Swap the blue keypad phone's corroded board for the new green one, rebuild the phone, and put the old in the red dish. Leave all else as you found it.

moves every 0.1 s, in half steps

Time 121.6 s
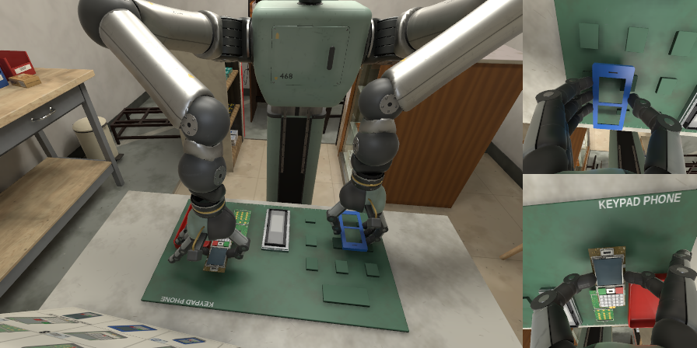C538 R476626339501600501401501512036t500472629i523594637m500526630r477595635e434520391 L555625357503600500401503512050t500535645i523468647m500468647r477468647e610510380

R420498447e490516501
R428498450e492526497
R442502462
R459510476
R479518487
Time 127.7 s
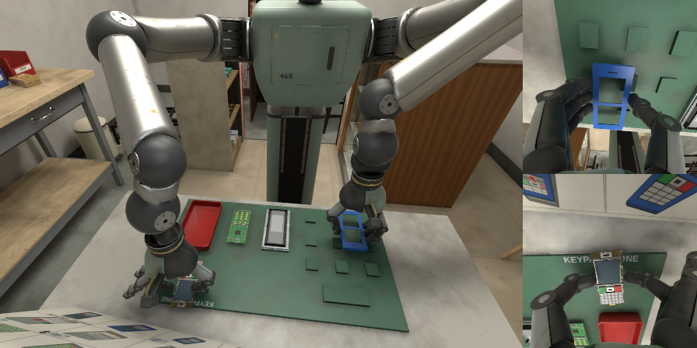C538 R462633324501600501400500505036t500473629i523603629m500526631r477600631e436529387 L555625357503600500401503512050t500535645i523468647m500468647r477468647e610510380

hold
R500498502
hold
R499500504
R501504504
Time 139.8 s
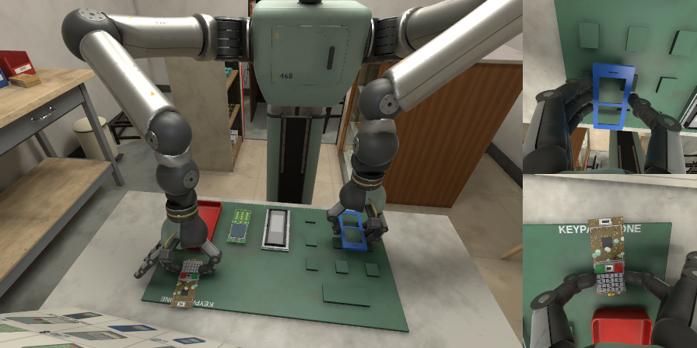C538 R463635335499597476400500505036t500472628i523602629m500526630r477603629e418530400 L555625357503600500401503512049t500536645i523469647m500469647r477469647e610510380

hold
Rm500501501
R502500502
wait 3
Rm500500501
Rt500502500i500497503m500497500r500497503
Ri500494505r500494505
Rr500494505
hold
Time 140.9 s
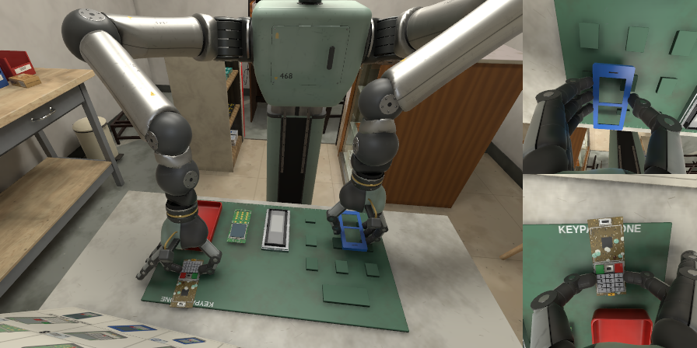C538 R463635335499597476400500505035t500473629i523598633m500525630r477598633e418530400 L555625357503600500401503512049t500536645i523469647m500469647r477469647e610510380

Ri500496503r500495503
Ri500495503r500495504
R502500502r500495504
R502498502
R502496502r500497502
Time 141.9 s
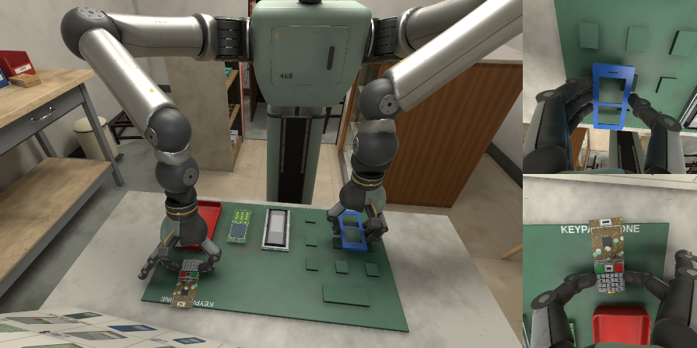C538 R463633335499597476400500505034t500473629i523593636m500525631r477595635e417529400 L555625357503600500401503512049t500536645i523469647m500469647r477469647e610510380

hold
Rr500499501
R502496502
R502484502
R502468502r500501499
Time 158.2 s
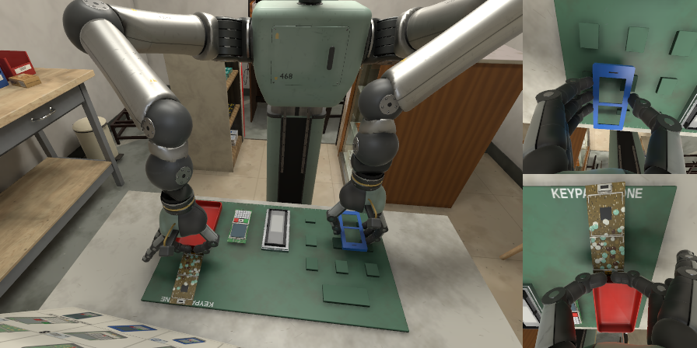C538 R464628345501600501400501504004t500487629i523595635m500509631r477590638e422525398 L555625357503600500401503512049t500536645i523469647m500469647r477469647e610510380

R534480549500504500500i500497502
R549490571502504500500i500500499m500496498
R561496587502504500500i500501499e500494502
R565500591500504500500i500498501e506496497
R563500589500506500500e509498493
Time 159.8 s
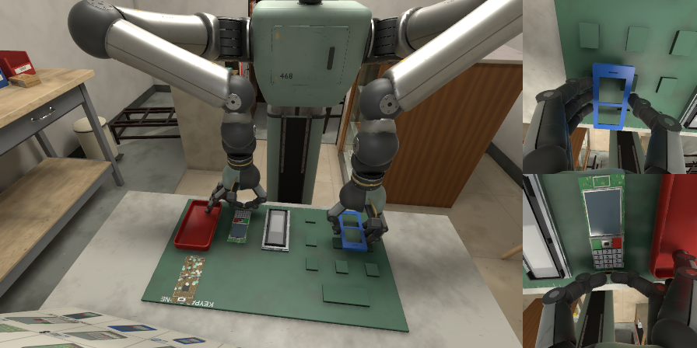C538 R489631381500600502401500511004t500487629i523591638m500508631r477591638e425526395 L555625357503600500401503512049t500536645i523469647m500469647r477469647e610510380

R500502502
R500506502498502500500
R500506502
R500504502
R500502502
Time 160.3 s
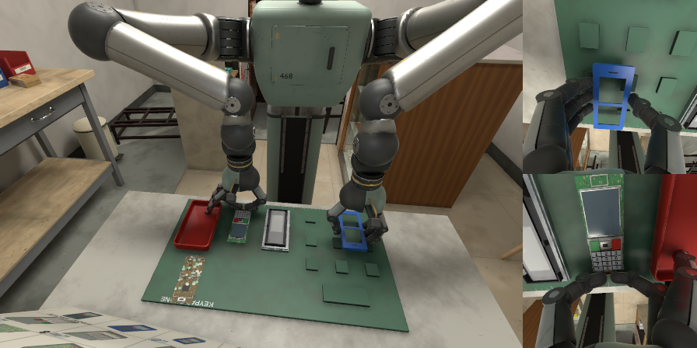C538 R489632381501600501401501512004t500487629i523591638m500508631r477591638e425527395 L555625357503600500401503512049t500536645i523469647m500469647r477469647e610510380

R502502502
R502502502
hold
hold
hold
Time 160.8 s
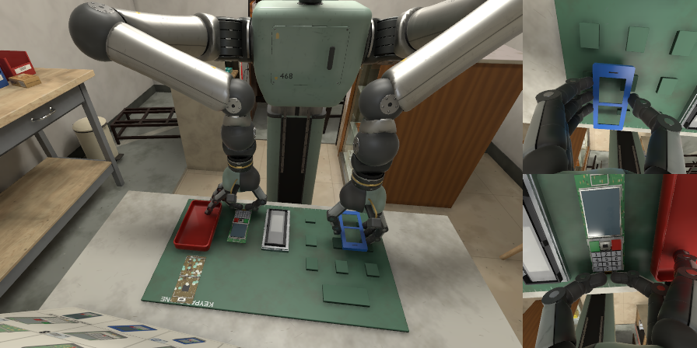C538 R489632381500600501401500512004t500487629i523592637m500508631r477591638e425527395 L555625357503600500401503512049t500536645i523469647m500469647r477469647e610510380

R500496502
R500492502
R500490502
R502490502
R502492502
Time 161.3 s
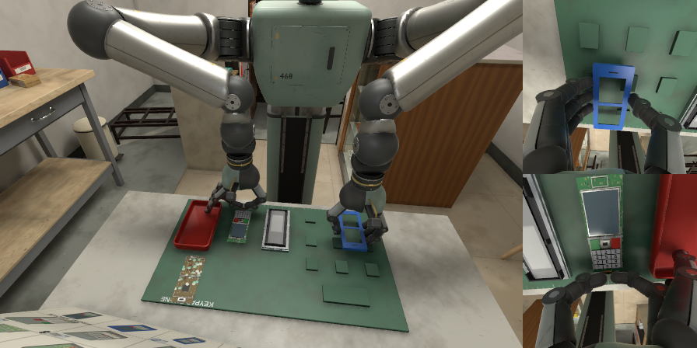C538 R489631382501600501401501512004t500487629i523591638m500508631r477591638e425526395 L555625357503600500401503512049t500536645i523469647m500469647r477469647e610510380

hold
hold
hold
R502502500
R502506500502500500500
R502506502
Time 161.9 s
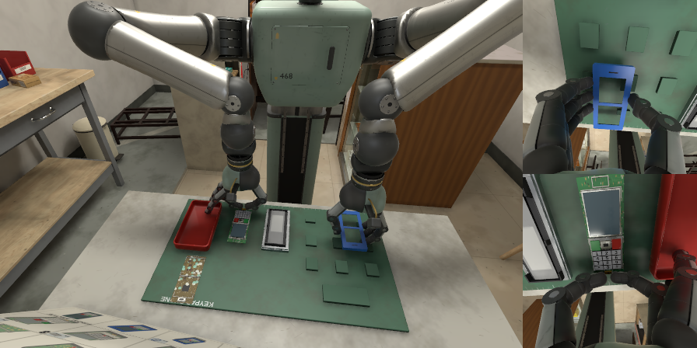C538 R489632381501600502401500512004t500487629i523591638m500508631r477591638e425526395 L555625357503600500401503512049t500536645i523469647m500469647r477469647e610510380

R500504502
R500504502
hold
hold
hold
R502496502
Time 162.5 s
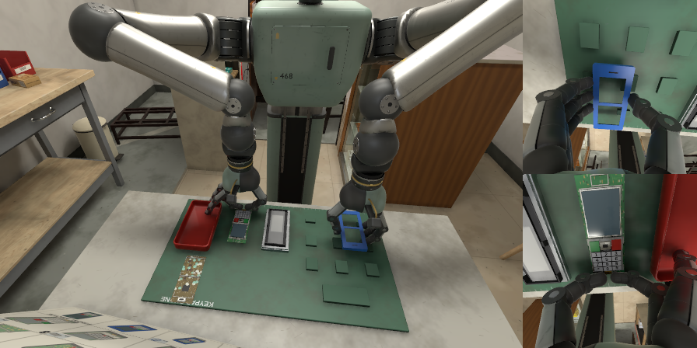C538 R489632381500600502401500512004t500487629i523591638m500508631r477591638e425527395 L555625357503600500401503512049t500536645i523469647m500469647r477469647e610510380

R502492502
R500490502
R500490502
hold
hold
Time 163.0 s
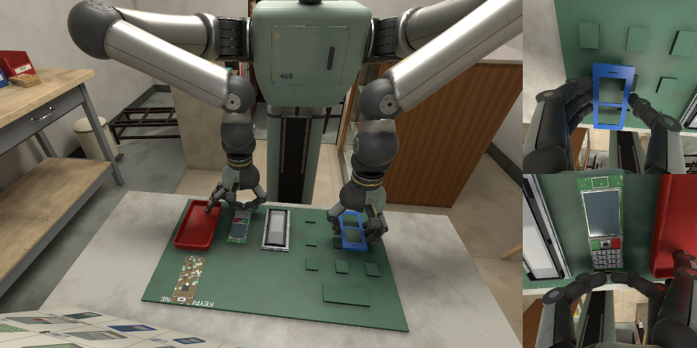C538 R489631381501600502401500512004t500487629i523591638m500508631r477591638e425526395 L555625357503600500401503512049t500536645i523469647m500469647r477469647e610510380

hold
R502502502
R501504504
R501504504
R502504502
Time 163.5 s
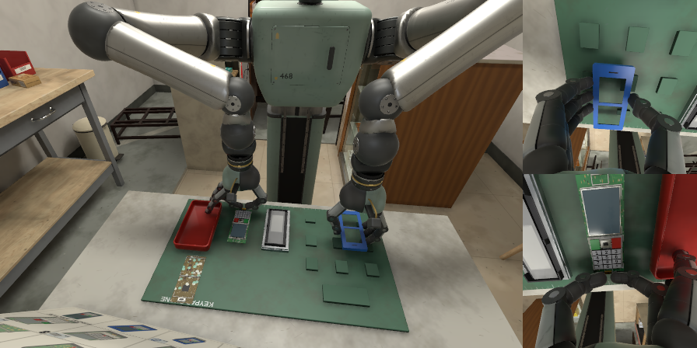C538 R489632382501600502401500512004t500487629i523591638m500508631r477591638e425527395 L555625357503600500401503512049t500536645i523469647m500469647r477469647e610510380

R500504502
R500504502
hold
hold
hold
Rt500501499m500498499
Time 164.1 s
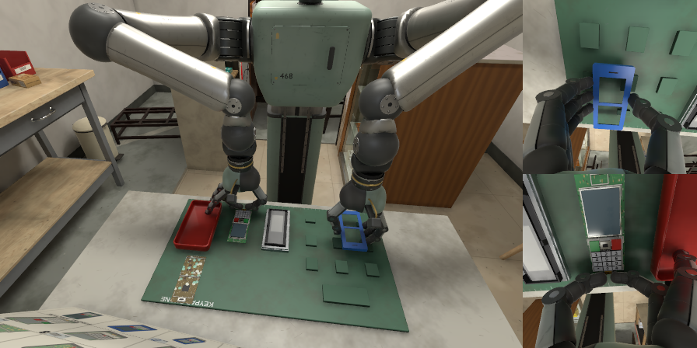C538 R489632382500600502401500512004t500487629i523591638m500508631r477591638e425527394 L555625357503600500401503512049t500536645i523469647m500469647r477469647e610510380

Rt500500501m500499500
Rt500499500m500501500
hold
Rt500498500m500502500
Rt500498500m500502500
Rt500496500m500504500
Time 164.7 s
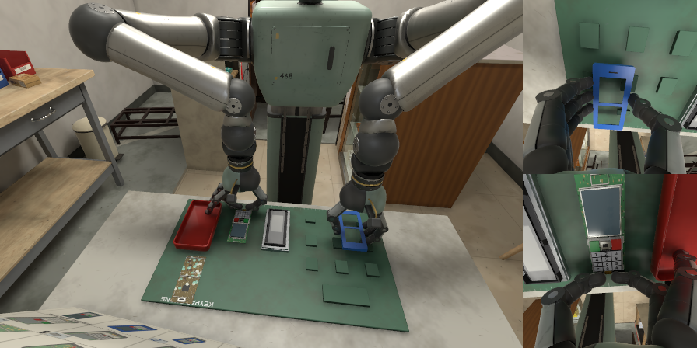C538 R489632382500600502401500512007t500485630i523591638m500510631r477591638e425527394 L555625357503600500401503512049t500536645i523469647m500469647r477469647e610510380

Rt500498500
hold
hold
R502498502
R502494502
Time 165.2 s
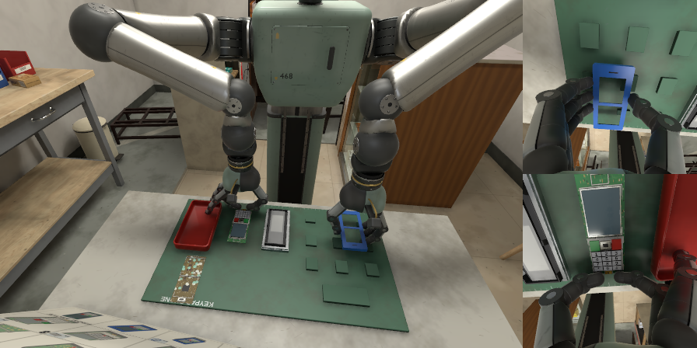C538 R489632382500600502401500512012t500483630i523591638m500513631r477591638e425527394 L555625357503600500401503512049t500536645i523469647m500469647r477469647e610510380

R500482500t500499500i500502499m500502500r500502499
R499468496i500507495r500507495
R491466479498498500500i500509494r500509494
R478478449i500508494r500508494e495484509
R466490421500498500500i500505496r500505496
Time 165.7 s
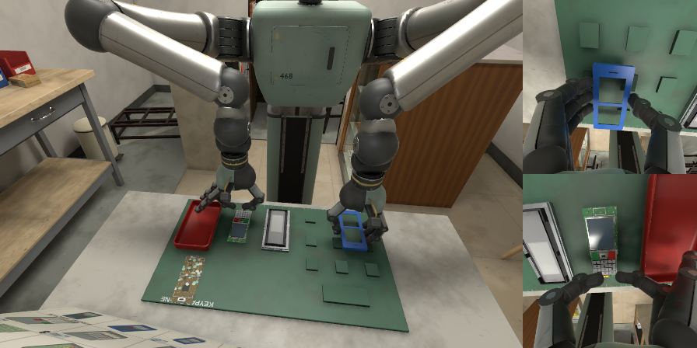C538 R486626373500600501401500511015t500483629i523601631m500515631r477601631e424523397 L555625357503600500401503512049t500536645i523469647m500469647r477469647e610510380

R460496406500496500500r500502498
R459498400500496500500i500501499r500503497
R457498398500496500500
R458498402i500501499
R458496402498496502500e533502476
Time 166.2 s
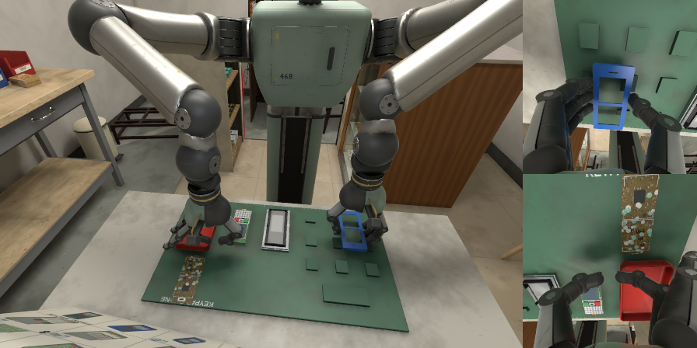C538 R474626346501600502400501508015t500483629i523601631m500515631r477600631e426524395 L555625357503600500401503512049t500536645i523469647m500469647r477469647e610510380

R459496400498496502500i500502498e544500471
R459496400498496500500
R460496406
R463498414498498502500
R474506436498498502500
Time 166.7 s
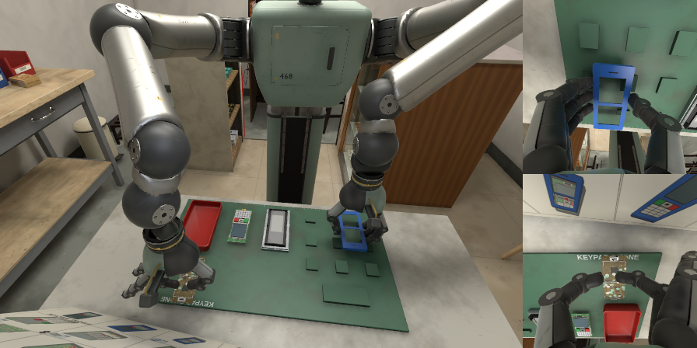C538 R463626320501600502400501504015t500483629i523601631m500515631r477600631e439526387 L555625357503600500401503512049t500536645i523469647m500469647r477469647e610510380

R488516466i500503497
R496526487
R498530500
R497524504
hold
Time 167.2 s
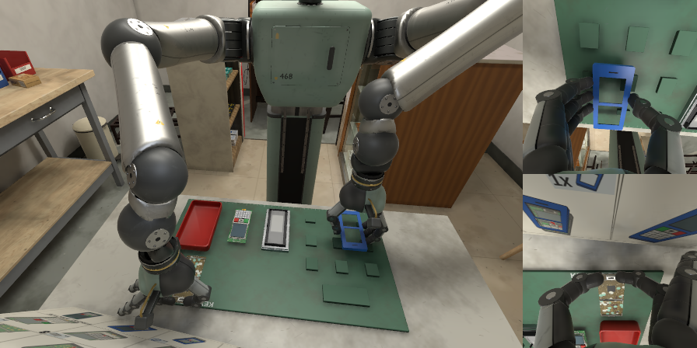C538 R461633317501600501400500504015t500483629i523601631m500515631r477600631e443531384 L555625357503600500401503512049t500536645i523469647m500469647r477469647e610510380

hold
hold
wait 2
R500502512500506500500
R499506520500512500500
R498508516
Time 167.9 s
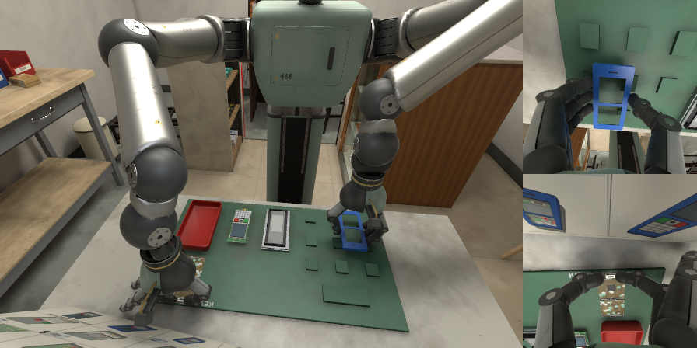C538 R461634319500600501400500508015t500483629i523601631m500515631r477600631e441532385 L555625357503600500401503512049t500536645i523469647m500469647r477469647e610510380

R501504508
hold
R502498502
hold
hold
Rt500504500i500502498m500496500r500503498
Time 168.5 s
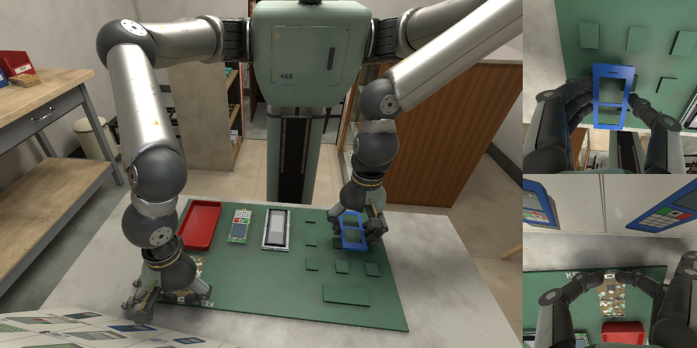C538 R461635320501600501400500509015t500483629i523601631m500515631r477600631e440532385 L555625357503600500401503512049t500536645i523469647m500469647r477469647e610510380

Rt500506500m500494500
hold
Rt500505499m500494499
Rt500501498i500502498m500496497r500499500
Ri500499500r500495504
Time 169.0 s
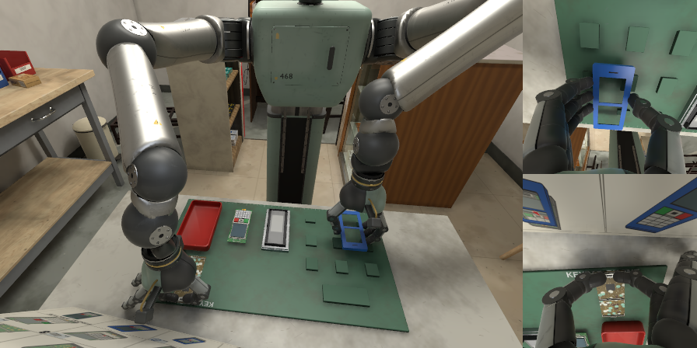C538 R461634320501600501400500509008t500486630i523600632m500512632r477601630e440532385 L555625357503600500401503512049t500536645i523469647m500469647r477469647e610510380

Ri500498501r500495504
Ri500499501
Ri500501500r500496503
Rr500496503
Rr500496503
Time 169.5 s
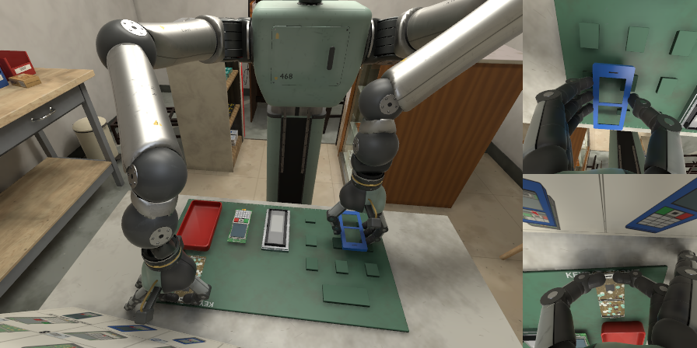C538 R461635320501600501400500509009t500485629i523596635m500511631r477595635e440532385 L555625357503600500401503512049t500536645i523469647m500469647r477469647e610510380

Ri500498502r500496503
Ri500496503
R502494502
R502488502i500499500r500498501
R501474504i500499500r500499501
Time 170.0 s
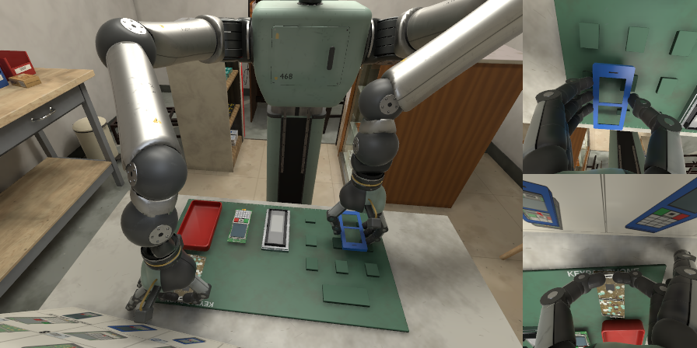C538 R461633319501600501400500509009t500485629i523593637m500511631r477591638e440531385 L555625357503600500401503512049t500536645i523469647m500469647r477469647e610510380

R501462506i500499501
R512462520t500502499i500498501
R525472540
R542486564502502500500
R554494582
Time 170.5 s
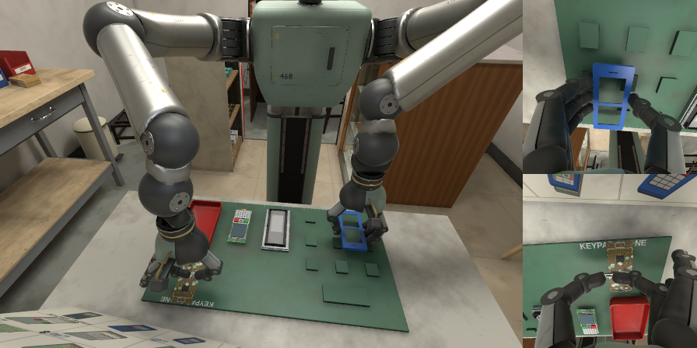C538 R468626330500600502401500510008t500485629i523590638m500511630r477591638e435526389 L555625357503600500401503512049t500536645i523469647m500469647r477469647e610510380

R561498591
R563498591
R561498589500502500500e491492507
R554498580
R541506560
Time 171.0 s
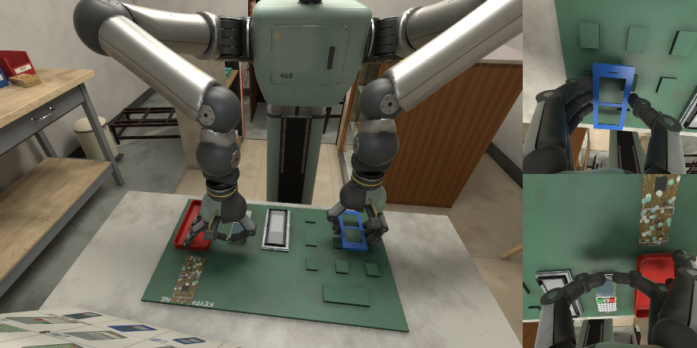C538 R484626352500600501401500511008t500485629i523590638m500511630r477591638e430524392 L555625357503600500401503512049t500536645i523469647m500469647r477469647e610510380

R525514538
R512512516
R503504506
hold
hold
hold
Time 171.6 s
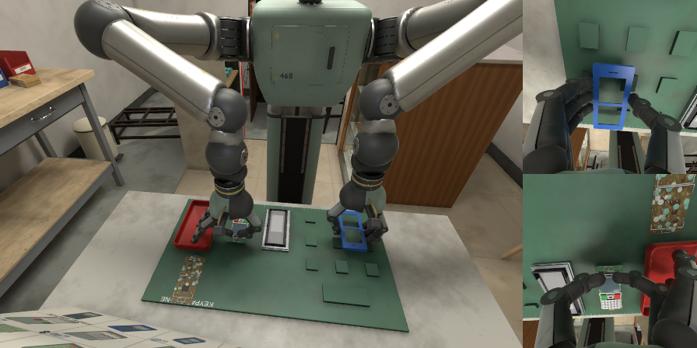C538 R486628355500600501401500511008t500485629i523590638m500511630r477591638e430525392 L555625357503600500401503512049t500536645i523469647m500469647r477469647e610510380

hold
R502506500500502500500
R502512500
R502514502
R502512502
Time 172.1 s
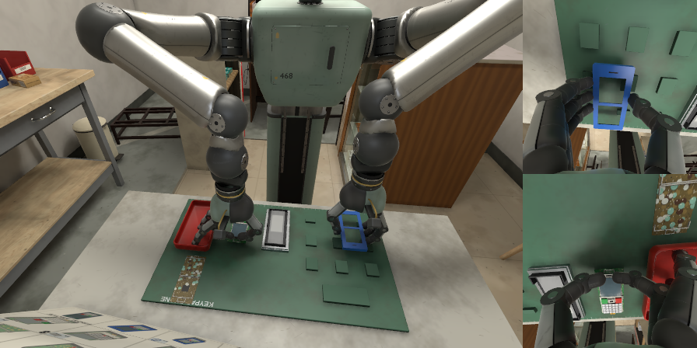C538 R486631355500600502401500512008t500485629i523590638m500511630r477591638e430526391 L555625357503600500401503512049t500536645i523469647m500469647r477469647e610510380

hold
hold
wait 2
R500502502498502500500
R499504504
R499504504
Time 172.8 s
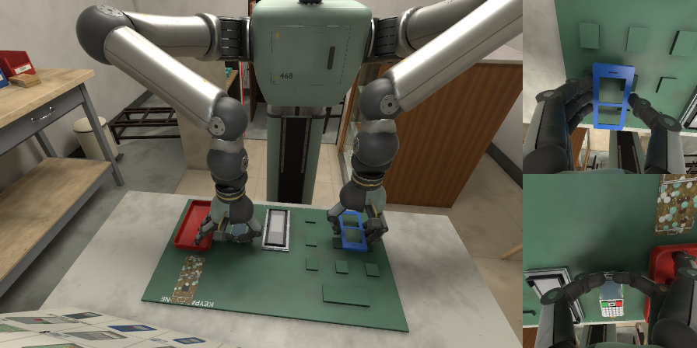C538 R486632355500600501401500513008t500485629i523590638m500511630r477591638e430527391 L555625357503600500401503512049t500536645i523469647m500469647r477469647e610510380

R502502502
R502500502
hold
hold
Rt500501499m500498499
Rt500501500m500499500
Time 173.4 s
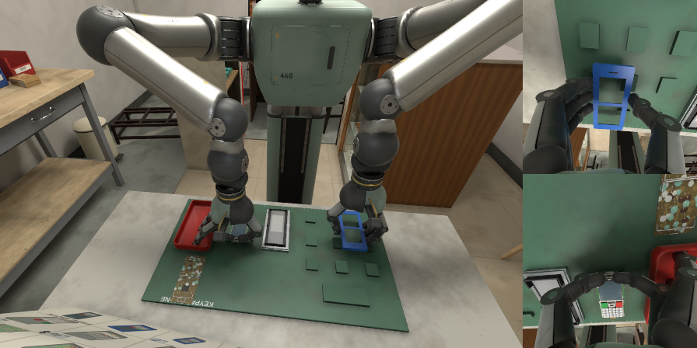C538 R486632355500600501401500513008t500485629i523591638m500511630r477591638e430528391 L555625357503600500401503512049t500536645i523469647m500469647r477469647e610510380

Rt500499500m500501500
Li500503500m500504500
Rt500498500m500502500
Rt500498500m500502500
Rt500499500
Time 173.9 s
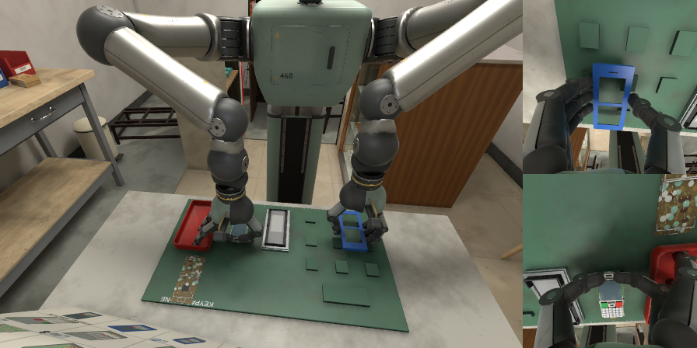C538 R486632355500600501401500513012t500483629i523591638m500513631r477591638e430528391 L555625357503600500401503512049t500536645i523468647m500468647r477469647e610510380

hold
hold
R500494502
R500490502
R502486502i500503498m500501500r500503498
R501488506t500498500i500507495m500504500r500507495
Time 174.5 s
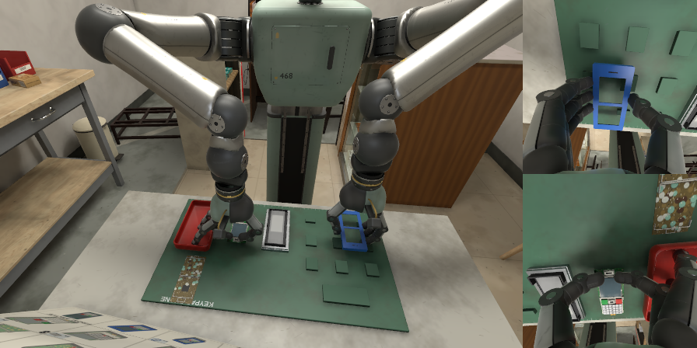C538 R486630355500600501401500513013t500483629i523592637m500514631r477593637e430527391 L555625357503600500401503512049t500536645i523468647m500468647r477469647e610510380

R503490510t500494500i500508494m500507500r500508494
R502494514t500491501i500507495m500510500r500507494
R502498514t500489500i500505496m500511500r500505496
R504500517t500490501i500504497m500510500
R504500517r500502498
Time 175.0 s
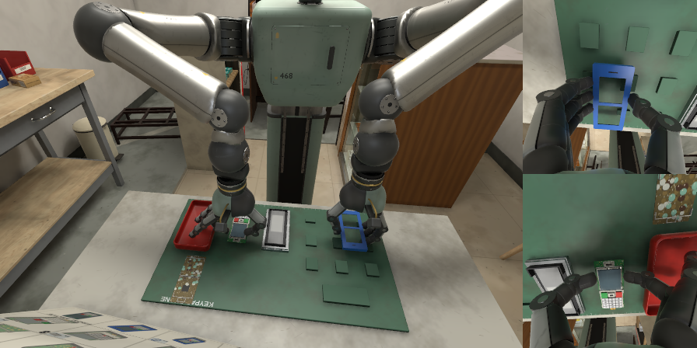C538 R486630359500600501401500513038t500472630i523602630m500527631r477602630e429526392 L555625357503600500401503512049t500536645i523468647m500468647r477469647e610510380

R504500517
R504500517t500498500r500501499
R502500516t500499499r500502498
R502500516
R504500517r500503497
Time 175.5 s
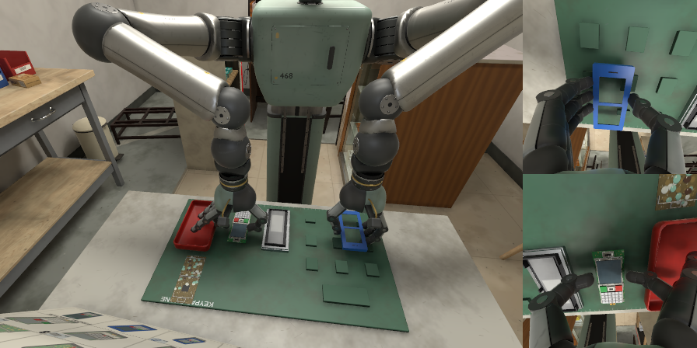C538 R487630363500600501401500513042t500469629i523602629m500529631r477600632e428527393 L555625357503600500401503512049t500536645i523468647m500468647r477469647e610510380

R504500517r500504496
R502500514
hold
R502498502
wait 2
R500506502
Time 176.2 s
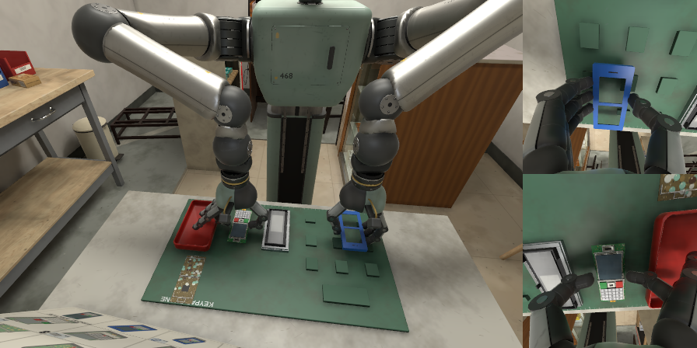C538 R487630364500600501401500513042t500469629i523602629m500529631r477600632e428527393 L555625357503600500401503512049t500536645i523468647m500468647r477469647e610510380

R500512502
R500514502502500500500
R500512500
R502508502500500500500
hold
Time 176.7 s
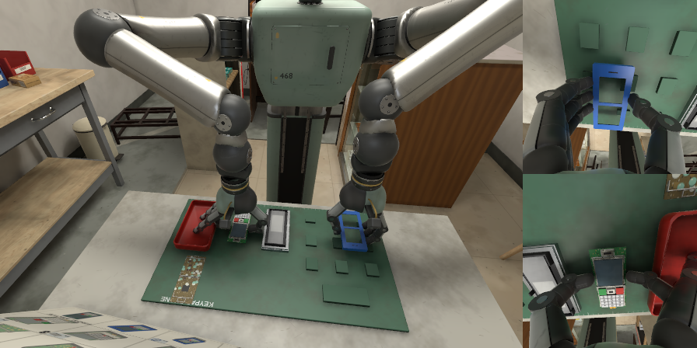C538 R487634364500600502401500513042t500469629i523602629m500529631r477600632e428529392 L555625357503600500401503512049t500536645i523468647m500468647r477469647e610510380

hold
R500498502t500502500m500498500r500503498
Rt500501500m500499500
Rt500502500i500498502m500498499r500501499
Ri500496504m500498499r500498502
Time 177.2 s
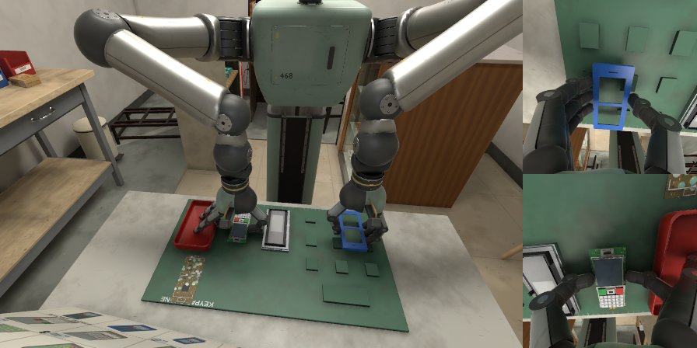C538 R487634364500600502401500513041t500470629i523602629m500528631r477602630e428529392 L555625357503600500401503512049t500536645i523468647m500468647r477469647e610510380

Rt500502500r500495504
Ri500498502r500496503
hold
Ri500499501r500497502
Rr500497503
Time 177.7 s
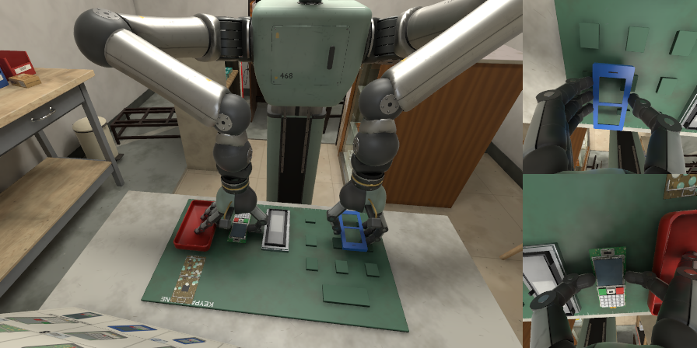C538 R487634364500600502401500513039t500471629i523600632m500527630r477598633e428529392 L555625357503600500401503512049t500536645i523468647m500468647r477469647e610510380

hold
R502498502
R502494502i500499501r500500499
R500492502m500498500
R500492502
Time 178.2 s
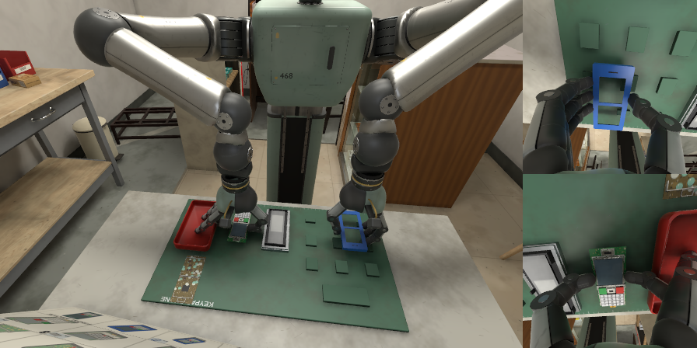C538 R487633364500600502401500513038t500472629i523599633m500527630r477595635e428528392 L555625357503600500401503512049t500536645i523468647m500468647r477469647e610510380

R502494502t500501500
hold
Rt500502500
Rt500502499
R500494502
